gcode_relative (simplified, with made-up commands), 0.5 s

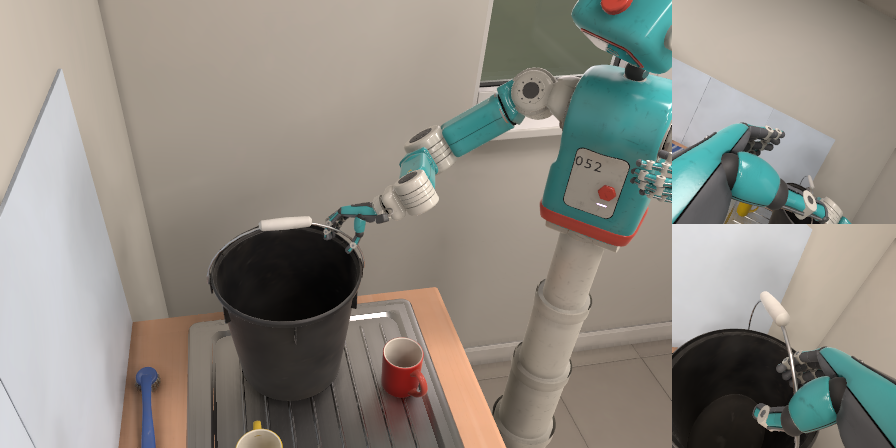R 396 -330 1240, 50 -16 -85, 1 -98 20, 34, tips 10 8 82, 14 52 83, 3 52 83, -8 51 80, -19 53 72. L 324 92 1527, -18 -98 -4, -96 19 -19, 63, tips 10 8 81, 14 -69 82, 3 -70 83, -8 -70 80, -19 -69 68. Camera 1089 144 1938, -65 -45 -62, -58 82 1

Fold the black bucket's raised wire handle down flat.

T1 G91 G1 X27.6 Y28.8 Z-24.5 A-12.8 B9.8 C3.7 S25.1
T1 M100 (thumb) 0.1 5.5 0.1
T1 M100 (index) 0.0 3.0 0.0
T1 M100 (middle) 0.0 -4.7 0.0
T1 M100 (ring) 0.0 -4.7 0.0
T1 M100 (little) 0.0 -3.7 0.0
T2 G91 G1 X0.3 Y0.8 Z-0.1
